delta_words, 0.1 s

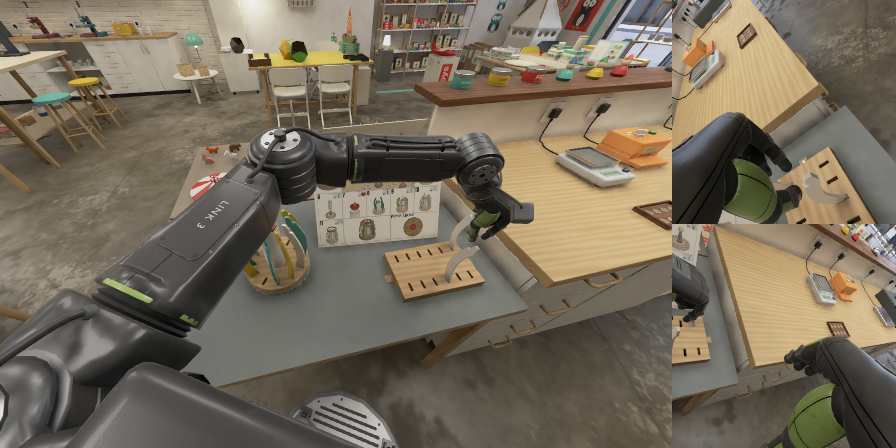R 420 212 133, 1 100 1, 53 -1 85, 96, tips 15 -12 123, 21 106 124, 4 106 125, -13 107 122, -28 104 102. L 322 380 331, 0 100 2, -98 0 -21, 7, tips 15 -31 124, 16 -62 126, 7 -43 74, -10 -40 66, -21 -39 59. Base. Head 17 46. Camera 1408, 0 72 70, 100 0 0

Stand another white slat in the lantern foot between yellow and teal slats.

R tipaway 0t500500500 L down 14 away 1 tipaway 0t500500500i499500499m500500500r500500499l500500500 B500500500 E499500
